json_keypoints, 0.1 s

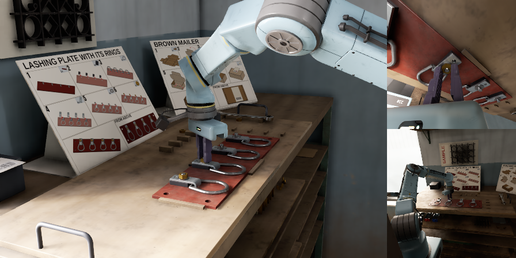R 641 -50 868, -1 -2 -100, 81 -58 0, 17. Base. Camera 256 816 1187, 41 -87 -26, -91 -42 -2
{"arm": {"points": [642.2, -48.4, 987.6, 625.7, -39.6, 867.7, 655.6, -60.9, 867.6]}, "base": [0.0, 0.0, 0.000]}

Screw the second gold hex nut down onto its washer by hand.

{"arm": {"points": [640.7, -50.1, 986.7, 628.9, -37.8, 866.6, 650.9, -64.5, 866.7]}, "base": [0.1, 0.0, 0.000]}
